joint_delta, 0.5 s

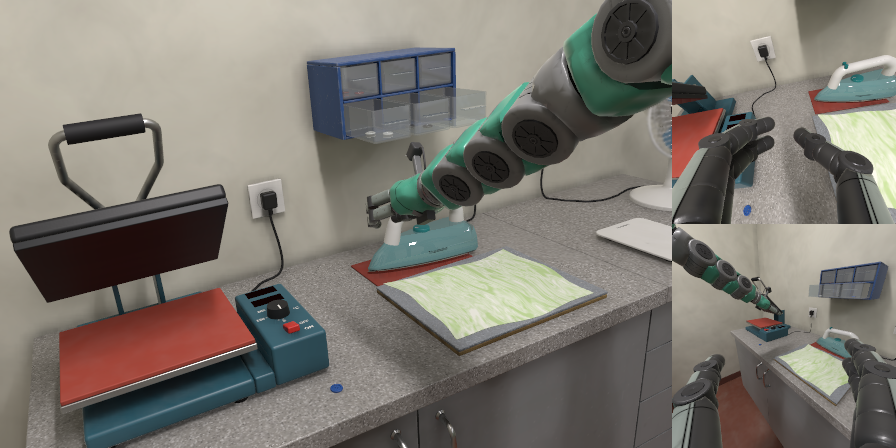R joints 93 -2 -3 37 55 39 -66, 314 -297 301, 77 64 -7, 64 -76 5, 126, tips 0 -75 146, 12 74 147, -12 74 147. L joints -11 3 -2 29 36 -1 44, 723 97 256, 85 -10 -52, -25 -94 -23, 20, tips 0 19 146, 12 -18 147, -12 -18 147. Camera 53 656 576, 78 -52 -35, -58 -81 -9

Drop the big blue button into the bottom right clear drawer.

L649515414465512603543499t500499500i500501500
